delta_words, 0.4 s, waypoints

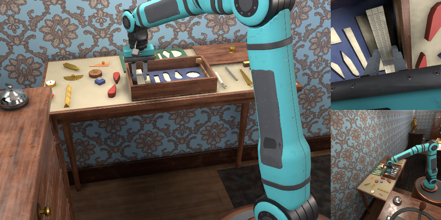R -108 642 1267, 0 100 0, -98 0 -18, 27. Camera 688, -1 53 85, 100 2 0

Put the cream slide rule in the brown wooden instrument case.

R left 2 down 7 near 1 close 4
